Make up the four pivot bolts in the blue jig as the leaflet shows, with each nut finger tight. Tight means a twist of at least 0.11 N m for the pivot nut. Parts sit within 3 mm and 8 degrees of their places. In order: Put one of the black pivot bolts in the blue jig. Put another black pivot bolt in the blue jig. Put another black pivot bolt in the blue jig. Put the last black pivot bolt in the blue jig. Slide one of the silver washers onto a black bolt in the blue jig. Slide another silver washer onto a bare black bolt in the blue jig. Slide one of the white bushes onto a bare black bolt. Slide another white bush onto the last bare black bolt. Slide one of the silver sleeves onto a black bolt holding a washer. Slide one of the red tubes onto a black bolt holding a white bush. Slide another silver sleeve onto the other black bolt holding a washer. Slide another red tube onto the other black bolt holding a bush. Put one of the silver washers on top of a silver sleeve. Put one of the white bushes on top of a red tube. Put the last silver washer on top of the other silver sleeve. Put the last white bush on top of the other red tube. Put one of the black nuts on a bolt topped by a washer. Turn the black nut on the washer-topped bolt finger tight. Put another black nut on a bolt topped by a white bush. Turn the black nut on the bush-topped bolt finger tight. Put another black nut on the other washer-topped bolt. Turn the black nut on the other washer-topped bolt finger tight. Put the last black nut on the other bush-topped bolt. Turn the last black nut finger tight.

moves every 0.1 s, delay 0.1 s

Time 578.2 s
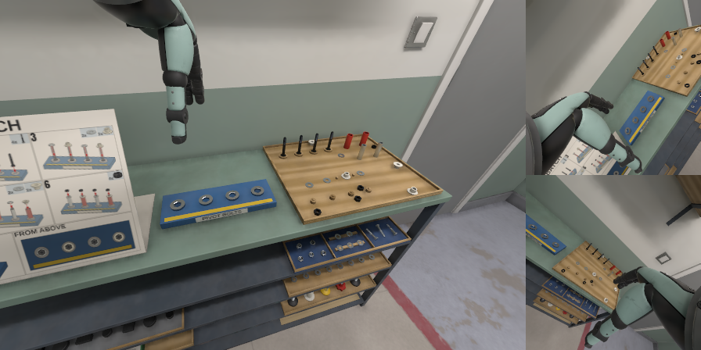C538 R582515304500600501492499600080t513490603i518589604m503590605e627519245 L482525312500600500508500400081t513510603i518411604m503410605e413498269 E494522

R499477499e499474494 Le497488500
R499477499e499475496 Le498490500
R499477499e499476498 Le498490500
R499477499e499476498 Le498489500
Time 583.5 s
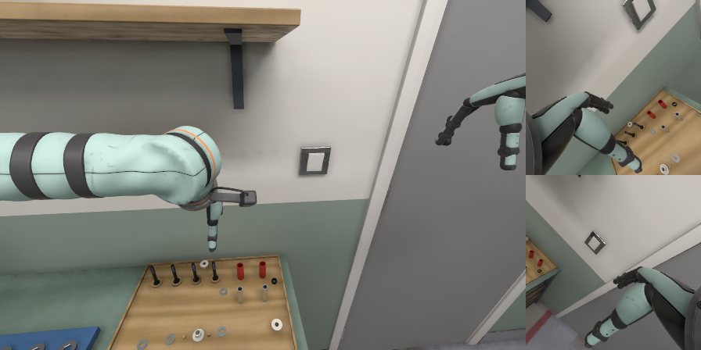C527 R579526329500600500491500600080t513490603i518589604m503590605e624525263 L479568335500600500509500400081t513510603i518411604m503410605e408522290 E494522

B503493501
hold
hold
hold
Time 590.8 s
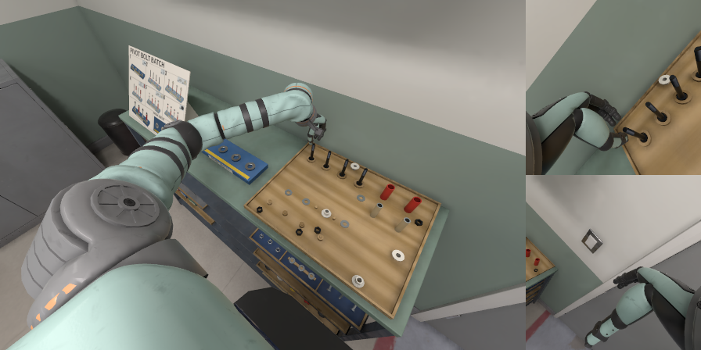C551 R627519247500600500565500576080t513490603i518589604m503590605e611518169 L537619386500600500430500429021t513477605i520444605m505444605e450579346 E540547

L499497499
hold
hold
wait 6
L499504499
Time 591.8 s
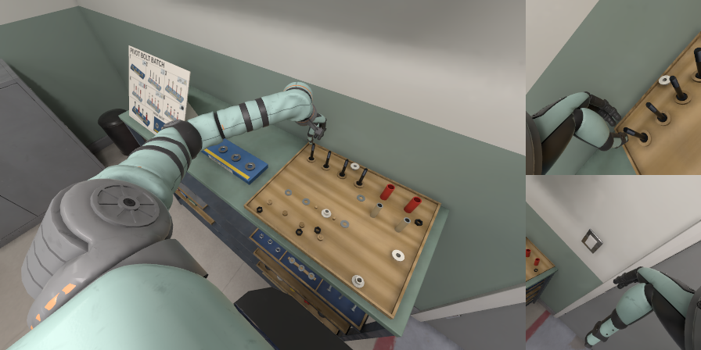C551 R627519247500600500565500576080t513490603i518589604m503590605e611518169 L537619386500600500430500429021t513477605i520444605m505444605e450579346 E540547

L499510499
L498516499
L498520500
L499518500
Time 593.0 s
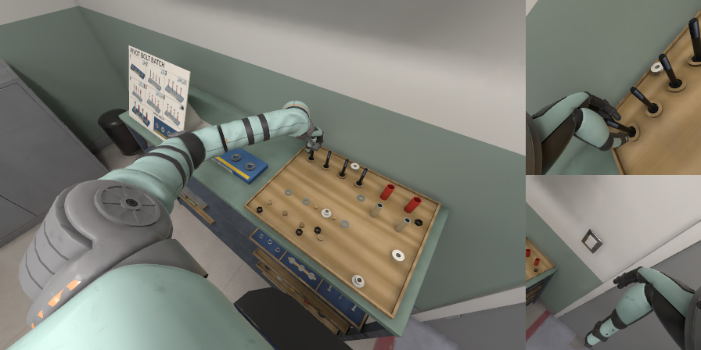C551 R627519247500600500565500576080t513490603i518589604m503590605e611518169 L537631386500600500430500429021t513477605i520444605m505444605e451584343 E540547

Lt500495500i500504500m500505500
Lt500495500
Lt500495500i500504500m500505500
Lt500495500i500504500m500505500
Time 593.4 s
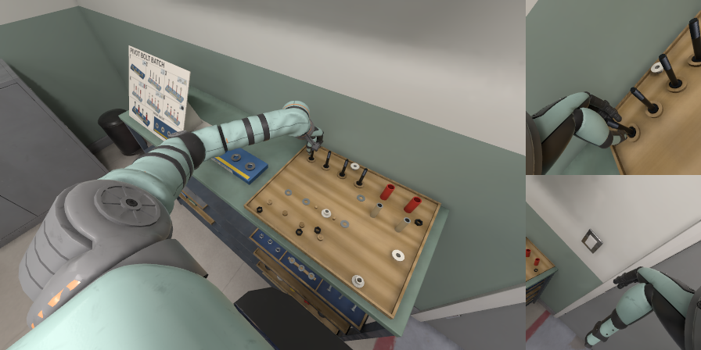C551 R627519247500600500565500576080t513490603i518589604m503590605e611518169 L537631386500600500430500429011t513472605i520448605m505449605e451584343 E540547

Lt500495500i500504500m500505500
Lt500495500i500504500m500505500
Lt500495500i500504500m500505500
Lt499500500i500505500m500500499
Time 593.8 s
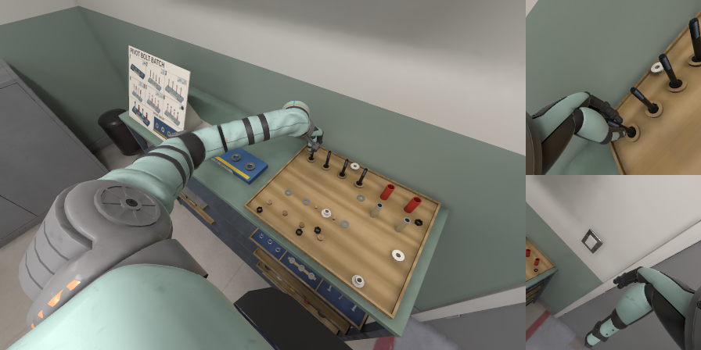C551 R627519247500600500565500576080t513490603i518589604m503590605e611518169 L537631386500600500430500429003t513469605i520451605m505454606e451584343 E540547

L499499499t500496499i500501500m500502499
Lt500492497i499502499m500503498
Li499501499
Lt501494498
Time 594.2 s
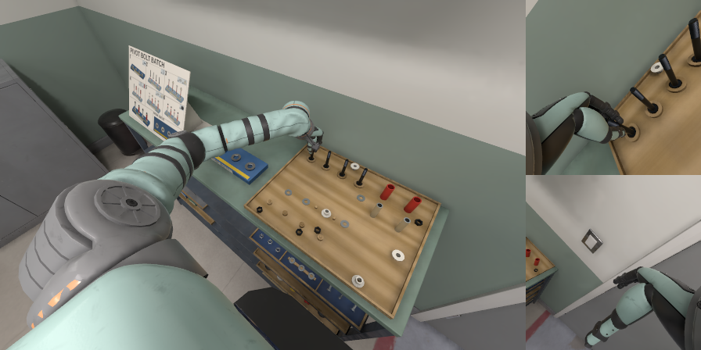C551 R627519247500600500565500576080t513490603i518589604m503590605e611518169 L537631386500600500430500429002t513467605i520452606m506454605e451584343 E540547

hold
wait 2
Lt500495498
hold
hold
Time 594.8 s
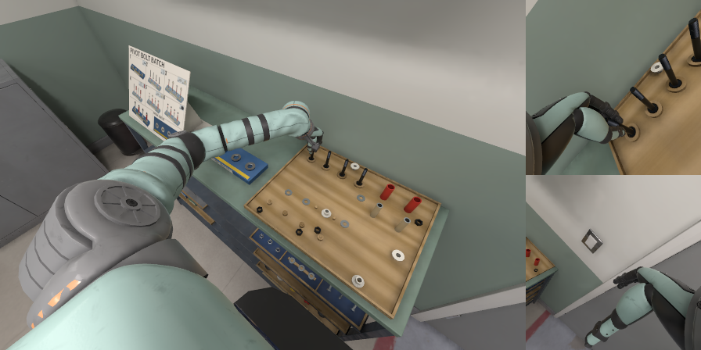C551 R627519247500600500565500576080t513490603i518589604m503590605e611518169 L537631386500600500430500429002t513468604i520452605m506454605e451584343 E540547

hold
Lt499495499
hold
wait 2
L499495499
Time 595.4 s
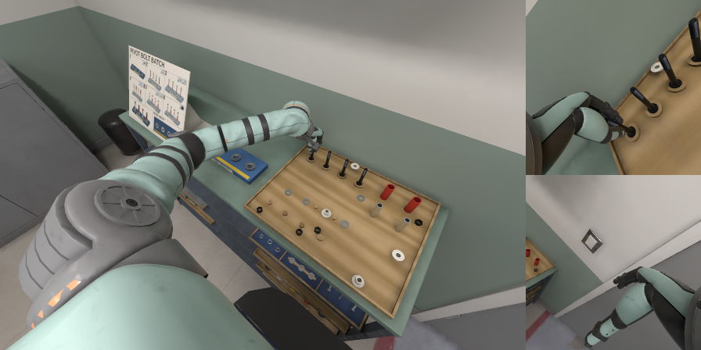C551 R627519247500600500565500576080t513490603i518589604m503590605e611518169 L537631386500600500430500429002t513468605i520452605m506454605e451584343 E540547

L498490500
L493482501
L485476503
L472474506
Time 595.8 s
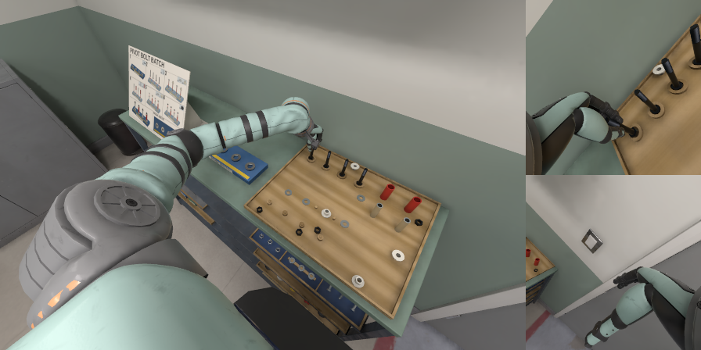C551 R627519247500600500565500576080t513490603i518589604m503590605e610518169 L535626387500600500430500429001t512467605i520451606m505456604e447581344 E540547

L460475509t502496499
L454478510t504497499
L453481511m500499500
L452483512e466483492
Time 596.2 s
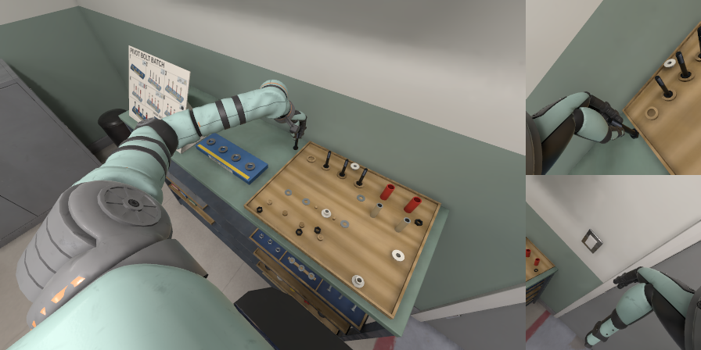C551 R627519247500600500565500576080t513490603i518589604m503590605e611518169 L518616391500600500430500429001t513467605i520450606m505457604e431572343 E540547

L452484512500499500500t502496499m500501500
L452486511t500496499m500501500
L451487511
L451488511
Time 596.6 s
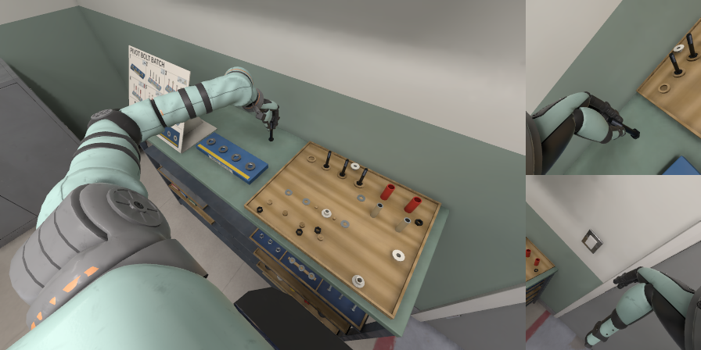C551 R627519247500600500565500576080t513490603i518589604m503590605e611518169 L496610397500600500430501428001t513467605i520450606m505457604e416563338 E540547

L451490511
L451491511
L451492511
L450495511499499500500
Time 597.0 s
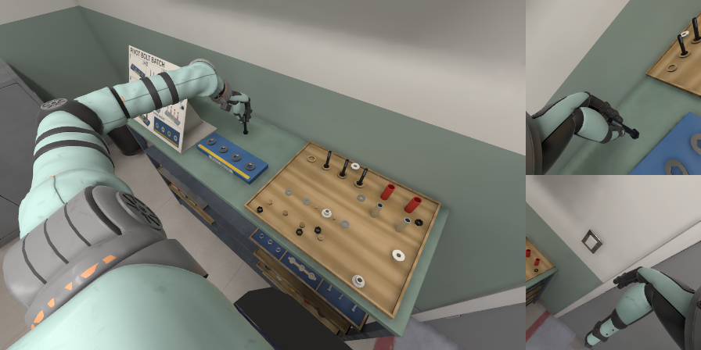C551 R627519247500600500565500576080t513490603i518589604m503590605e611518169 L474606403501600500430501428001t513467605i520450606m505457604e407554332 E540547

L451497511
L451501511
L452505511
L462512508
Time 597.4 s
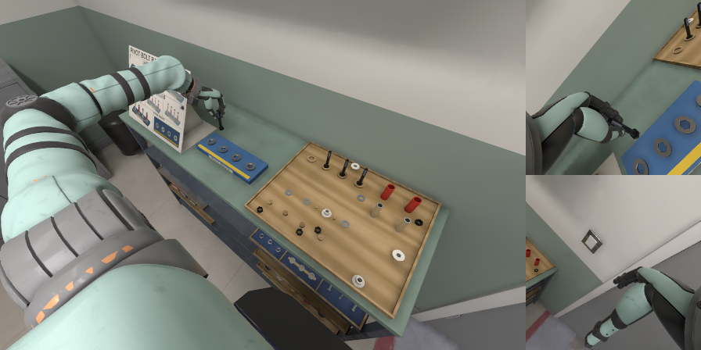C551 R627519247500600500565500576080t513490603i518589604m503590605e611518169 L452606408501600500431500428001t513467605i520450606m505457604e402553328 E540547

L474516505
L487514502
L496510500
L500504499
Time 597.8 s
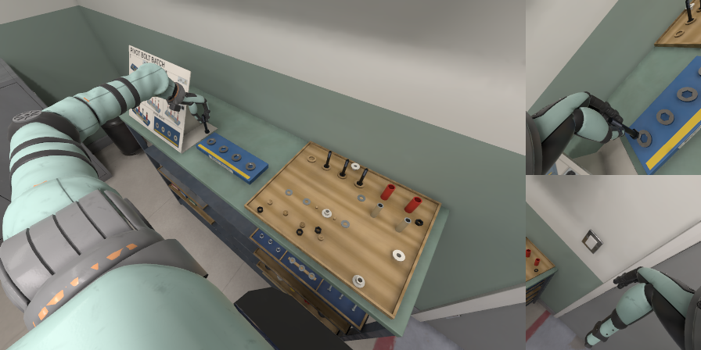C551 R627518247500600500565500576080t513490603i518589604m503590605e611518169 L443613411501600499431500428001t513467605i520450606m505457604e403559327 E540547

hold
hold
hold
hold
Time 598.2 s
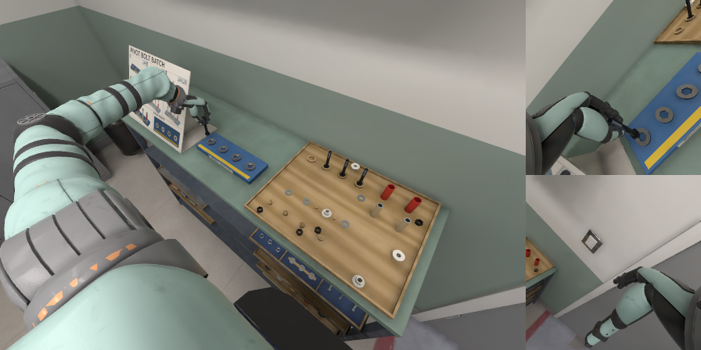C551 R627519247500600500565500576080t513490603i518589604m503590605e611518169 L443614411500600499431500428001t513467605i520450606m505457604e403559327 E540547

hold
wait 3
L500500499500500502500
L501503500500501504500
L503505501499502505500
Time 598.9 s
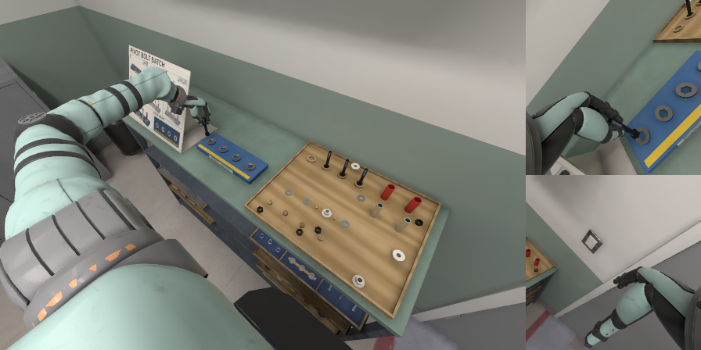C551 R627519247500600500565500576080t513490603i518589604m503590605e611518169 L443615411497600499430498428001t513467605i520450606m505457604e403559328 E540547

L504508501498503507500
L505510502498504509500
L506511503498504510500
L505510502498503509500
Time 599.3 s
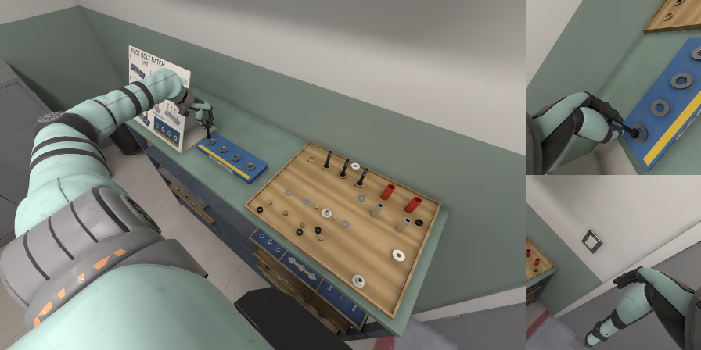C551 R627519247500600500565500576080t513490603i518589604m503590605e611518169 L445620412484599496428486432001t513467605i520450606m505457604e408562332 E540547

L504508501499503508500
L503506501499502506500
L502504500499502504500
L501503499500501503500
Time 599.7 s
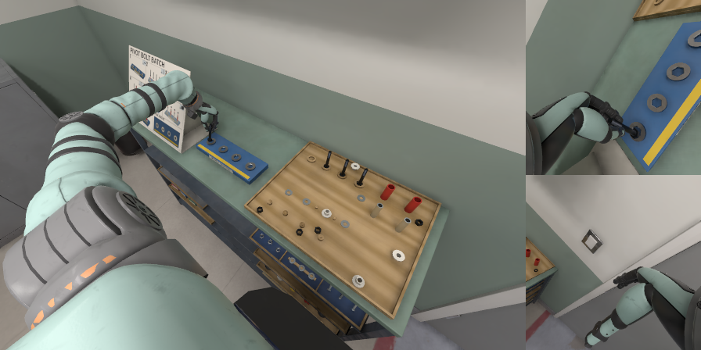C551 R627519247500600500565500576080t513490603i518589604m503590605e611518169 L446624413475597495427478436001t513467605i520450606m505457604e412564335 E540547

L500504499
L500503499
L500502499
hold
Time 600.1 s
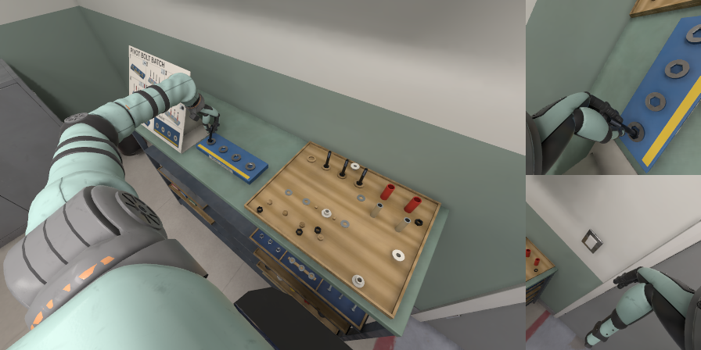C551 R627519247500600500565500576080t513490603i518589604m503590605e611518169 L446626414474596495427477435001t513467605i520450606m505457604e413565336 E540547

L500501500
L501501500
L501500500500500499500
L498500499501500495500
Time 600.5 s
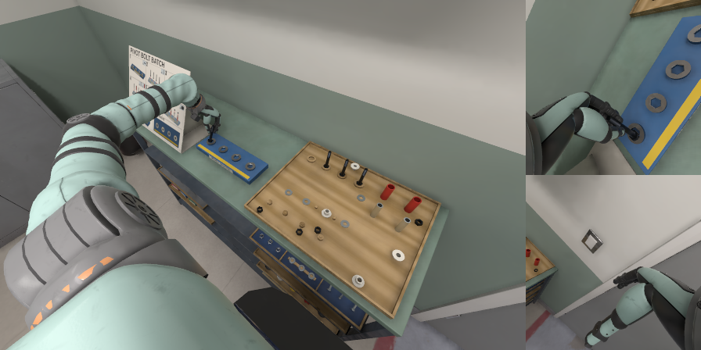C551 R627519247500600500565500576080t513490603i518589604m503590605e611518169 L447626414474597495427477435001t513467605i520450606m505457604e413566336 E540547

L495500497503500491500
L492500496505500488500
L491501496505500487500
L491502496504500487500
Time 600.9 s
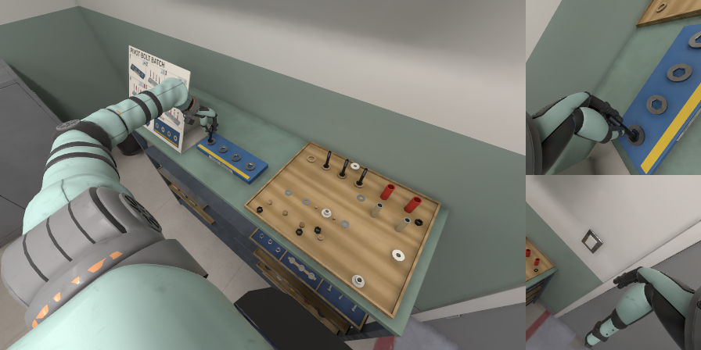C551 R627519247500600500565500576080t513490603i518589604m503590605e611518169 L445626413491600501425494435001t513467605i520450606m505457604e408567331 E540547

L491502497504500488500
L494502498503500493500
L497502499
hold
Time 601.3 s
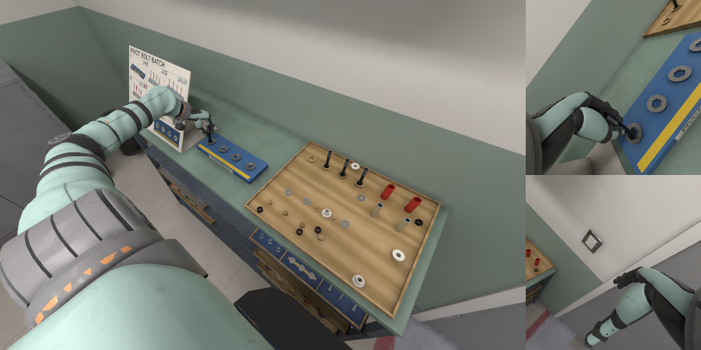C551 R627519247500600500565500576080t513490603i518589604m503590605e611518170 L443627413502600505425505435000t513467605i520450606m505457604e406571328 E540547

hold
hold
L499497499
L499493499
L500486499
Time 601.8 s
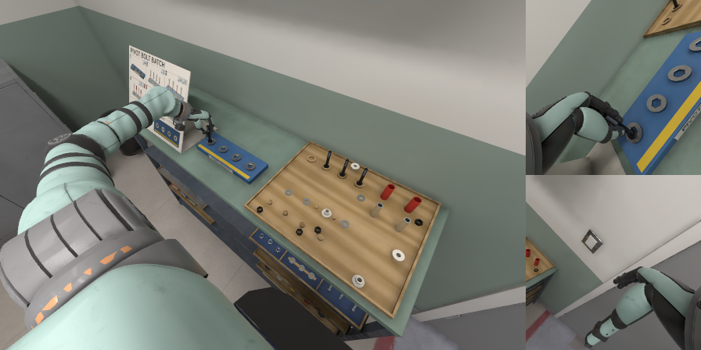C551 R627519247500600500565500576080t513490603i518589604m503590605e611518169 L443627412502600505424504435001t513467605i520450606m505457604e405570328 E540547

L500480498
L500478498
L500478499
L500483499
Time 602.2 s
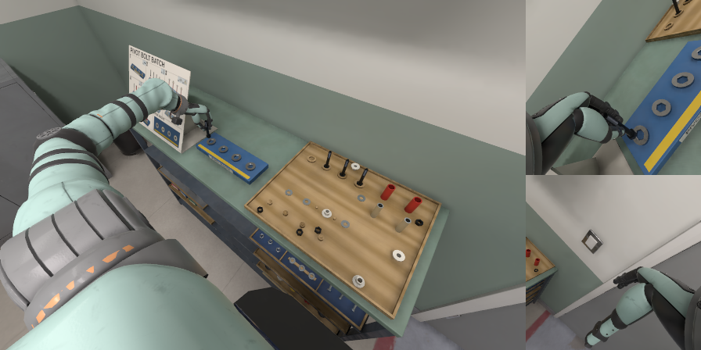C551 R627519247500600500565500576080t513490603i518589604m503590605e611518169 L443619412502600505425505435001t513467605i520450606m505457604e404565327 E540547

L500488499
hold
L500497499
hold
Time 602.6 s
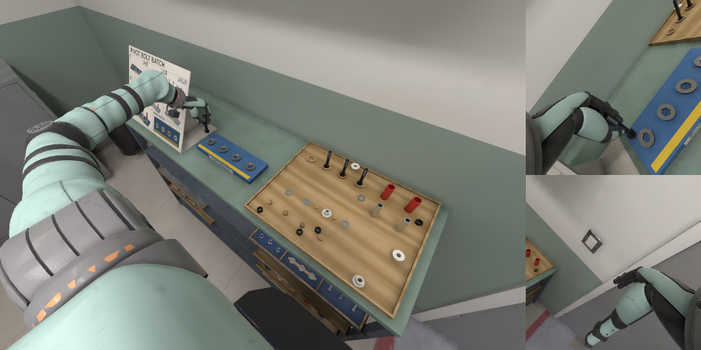C551 R627519247500600500565500576080t513490603i518589604m503590605e611518169 L443615412502600505424504435001t513467605i520450606m505457604e403563327 E540547

hold
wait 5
L500500497501501499500
L499503497503501498500
L499505496506501497500
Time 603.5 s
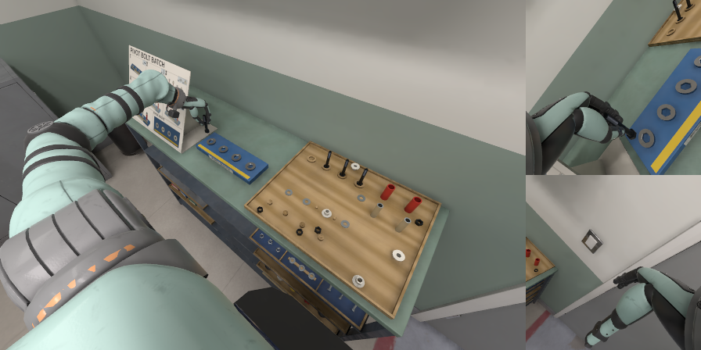C551 R627519247500600500565500576080t513490603i518589604m503590605e611518169 L443616412503600506424506435001t513467605i520450606m505457604e403564326 E540547

L499508495508502496500
L499510494509503495500
L498512494510503494500
L498512495510503494500
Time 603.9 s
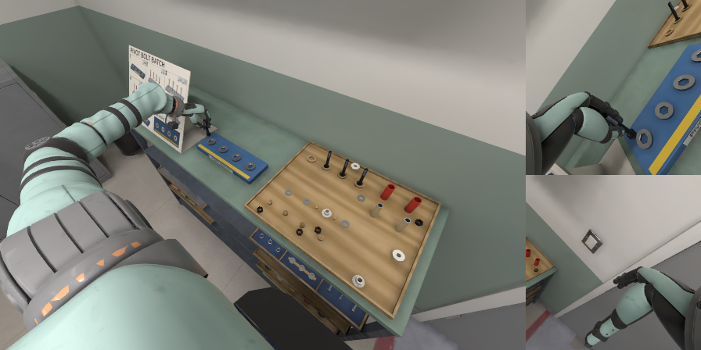C551 R627519247500600500565500576080t513490603i518589604m503590605e611518169 L443621411510598518423519439001t513467605i520450606m505457604e400573321 E540547

L498509496508502496500
L499506496506501497500
L499504497504501498500
L499504498502501499500
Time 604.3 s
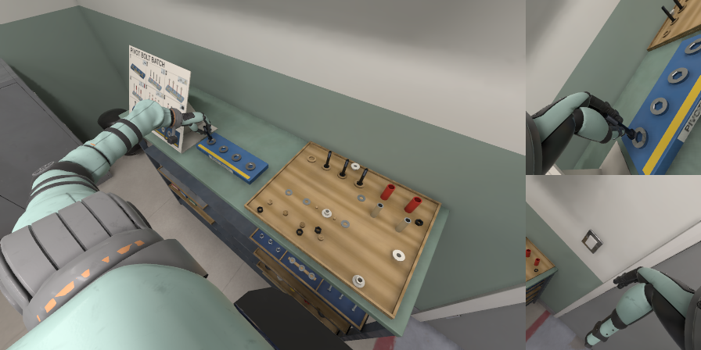C551 R627519247500600500565500576080t513490603i518589604m503590605e611518169 L442625410517594528423530444001t513467605i520450606m505457604e400580316 E540547

L500505498
L500503499
L500501499
hold
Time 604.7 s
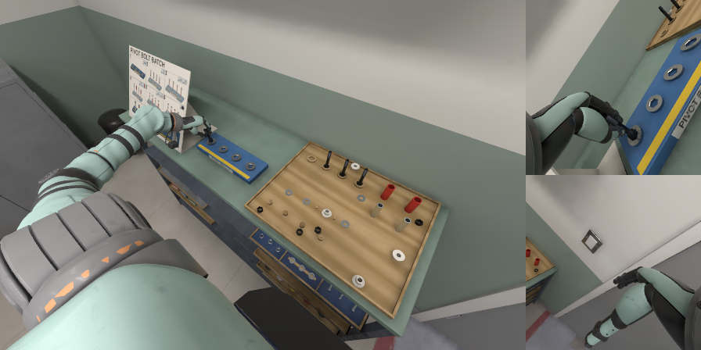C551 R627519247500600500565500576080t513490603i518589604m503590605e611518169 L442627410517594529422531445001t513467605i520450606m505457604e401582316 E540547

L500498497
L500498496
hold
L500499500496500501500
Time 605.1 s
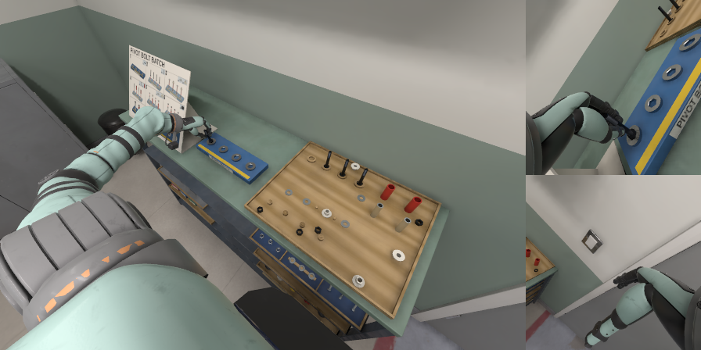C551 R627519247500600500565500576080t513490603i518589604m503590605e611518169 L442628409517594529422531445001t513467605i520450606m505457604e400582315 E540547

L500499503491500502500
L501499505487500502500
L502499506486500502500
L501498506487500503500
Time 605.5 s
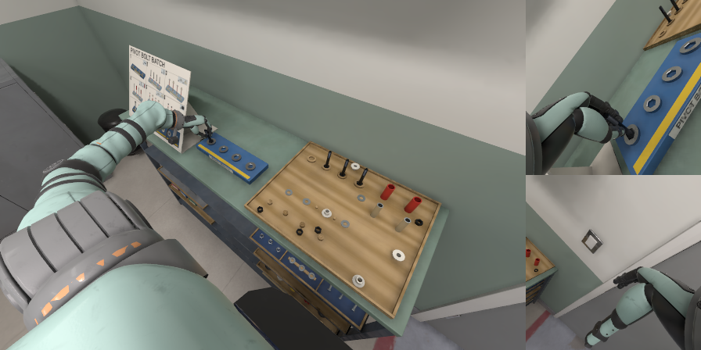C551 R627519247500600500565500576080t513490603i518589604m503590605e611518169 L442628411515598514422521441000t513467605i520450606m505457604e405578323 E540547

L501499505489500503500
L501499503493500502500
L500499501
hold
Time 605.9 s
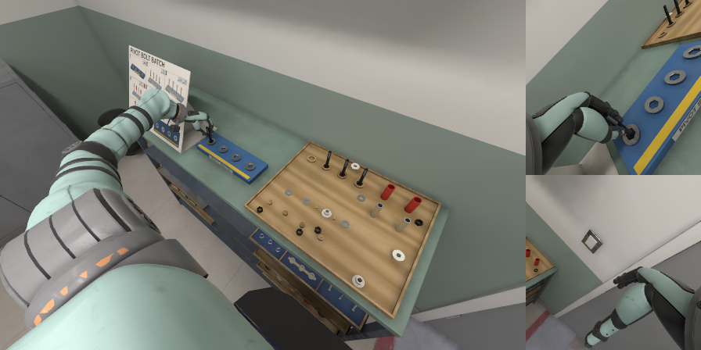C551 R627519247500600500565500576080t513490603i518589604m503590605e611518169 L443629412512599500421510439000t513467605i520450606m505457604e409576329 E540547

hold
hold
hold
Lt501497499i499503499
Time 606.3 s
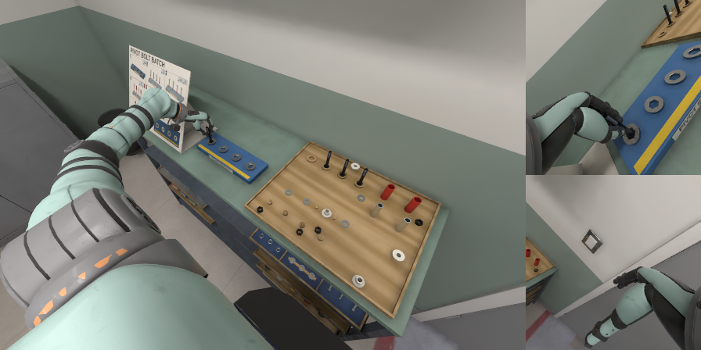C551 R627519247500600500565500576080t513490603i518589604m503590605e611518169 L443629412512599501421510439000t513467605i520450606m505457604e410576329 E540547

Lt500499500i500501500
Lt500501500i500499500m500499500
Lt500502500i500498500m500498500
Lt500502500i500498500m500497500
L499499499t500503500i500497500m500497500
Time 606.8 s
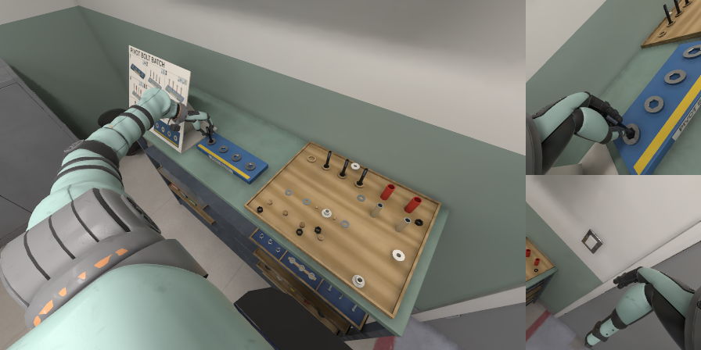C551 R627519247500600500565500576080t513490603i518589604m503590605e611518169 L443629412512599501421510439004t512468605i520448606m505456604e410576329 E540547

Lt500506500i500495500m500492501
Lt500508500i500493500m500490501
Li500496499m500491501
Li500500499
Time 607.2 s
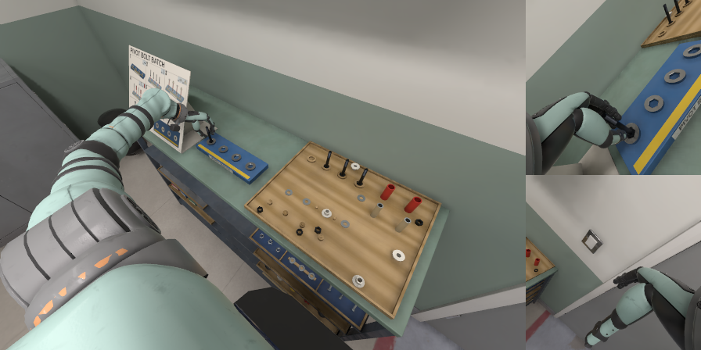C551 R627519247500600500565500576080t513490603i518589604m503590605e611518169 L443629412512599501421510439018t512475605i520442606m505447605e410576329 E540547

hold
hold
Lm500499500
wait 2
L500491499
L501483499
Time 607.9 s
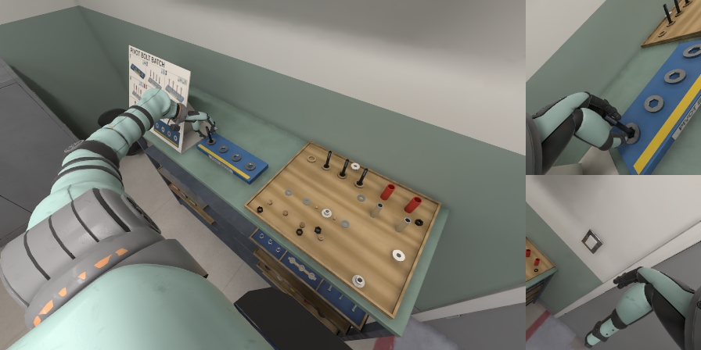C551 R627519247500600500565500576080t513490603i518589604m503590605e611518169 L443629412512599501421510439021t512477605i520444605m505444605e409575329 E540547

L502473498
L506466496500501500500
L522471491500504500500e494481501
L540479486500506501500
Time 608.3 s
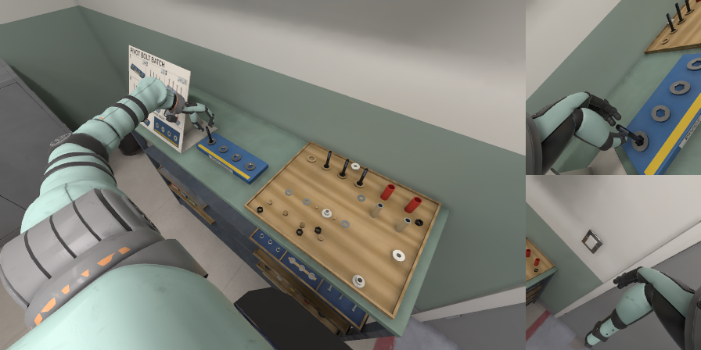C551 R627519247500600500565500576080t513490603i518589604m503590605e611518169 L445617412511599501420510440021t512477605i520444605m505444605e406568329 E540547

L548485483500507501500
L549489482500508501500
L550491483500508501500
L550491483500507501500
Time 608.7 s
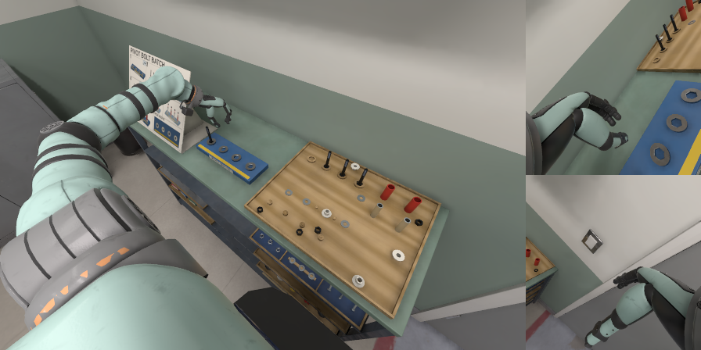C551 R627519247500600500565500576080t513490603i518589604m503590605e611518169 L466612404509600500414507450021t512477605i520444605m505444605e408565331 E540547

L549491483501507501500
L549492483501507500500
L550494483500507500500
L550495483500508501500
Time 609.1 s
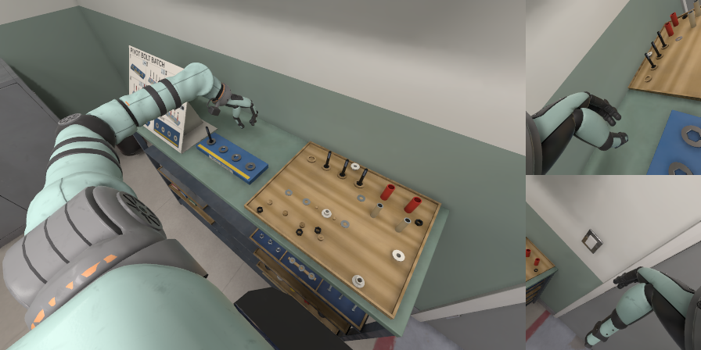C551 R627519247500600500565500576080t513490603i518589604m503590605e611518169 L488609397507600500409506459021t512477605i520444605m505444605e415566337 E540547

L549495483500508501500
L549496482500507501500
L549497482501507501500
L549498483501507501500
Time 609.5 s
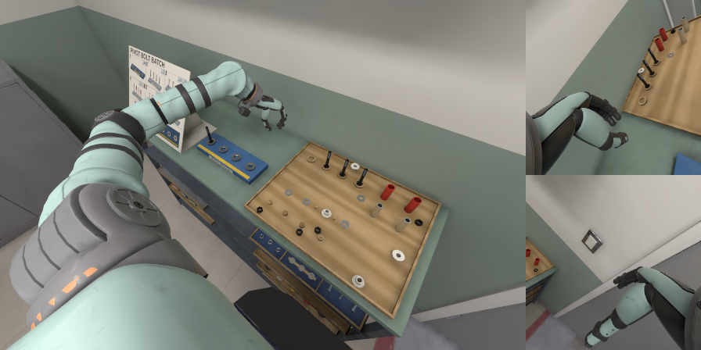C551 R627519247500600500565500576080t513490603i518589604m503590605e611518169 L510608390504600499405504470021t512477605i520444605m505444605e429570343 E540547

L549501483500507501500
L549503483500507501500
L548505483501508500500
L546509484501507500500
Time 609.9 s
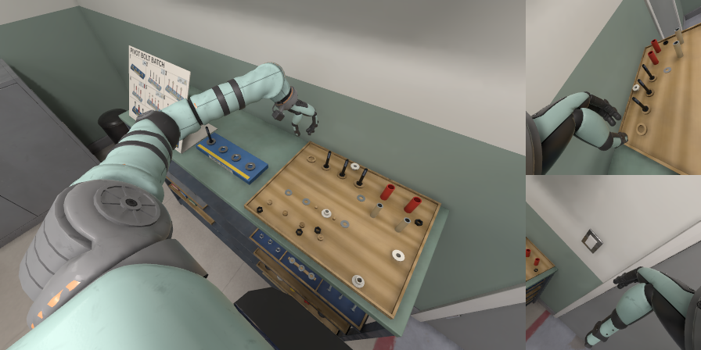C551 R627519247500600500565500576080t513490603i518589604m503590605e611518169 L533609382502600499402502481021t512477605i520444605m505444605e446574347 E540547

L538514486500506501500
L528517489500505501500
L515515494501503500500
L504511498501502499500
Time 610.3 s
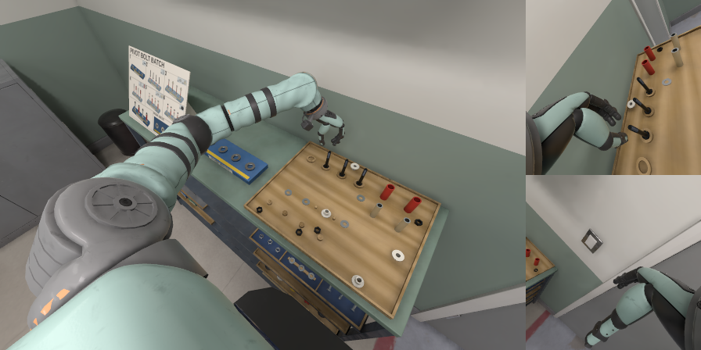C551 R627519247500600500565500576080t513490603i518589604m503590605e610518169 L548616377500600499401500490021t512477605i520444605m505444605e458578346 E540547

L499506499
hold
hold
hold
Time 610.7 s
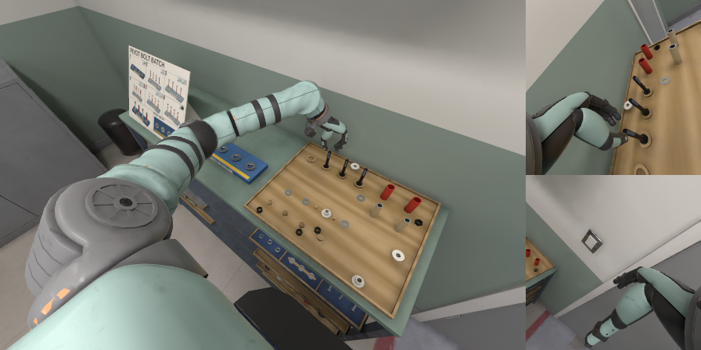C551 R627519247500600500565500576080t513490603i518589604m503590605e611518169 L549619377501600500400501491021t512477605i520444605m505444605e459579346 E540547

hold
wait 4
L499504500
L498510500
L498515500
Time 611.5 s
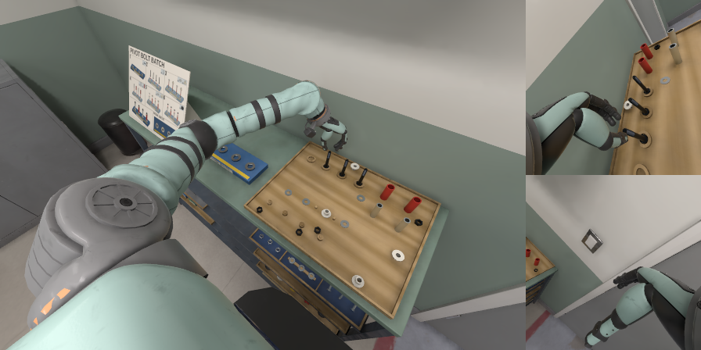C551 R627519247500600500565500576080t513490603i518589604m503590605e611518169 L548621377501600500400500491021t512477605i520444605m505444605e459580345 E540547

L499519500
L499519500
L499515499
L499509499
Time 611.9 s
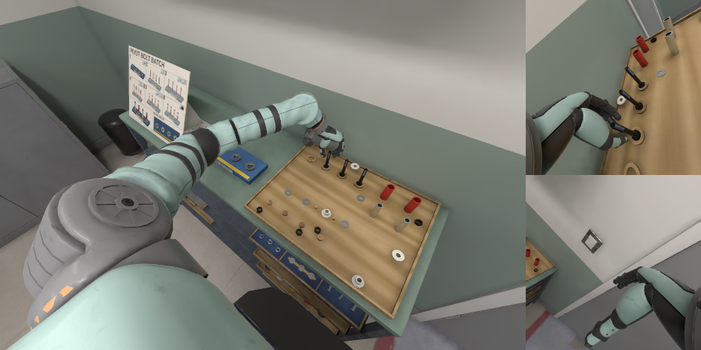C551 R627519247500600500565500576080t513490603i518589604m503590605e611518169 L548629377500600500400500491021t512477605i520444605m505444605e460584344 E540547

L499504499
hold
hold
hold
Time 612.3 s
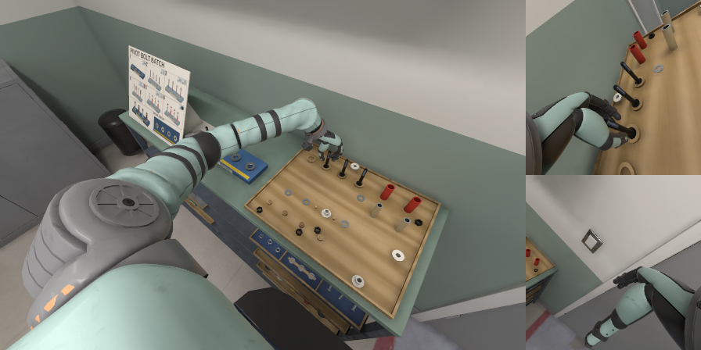C551 R627519247500600500565500576080t513490603i518589604m503590605e611518169 L548631377501600500400501491021t512477605i520444605m505444605e460585343 E540547

Lt500494500i500504500m500504500
hold
Li500504500m500505500
Lt500495500i500504500m500505500
L499499499t500495500i500504500m500505500
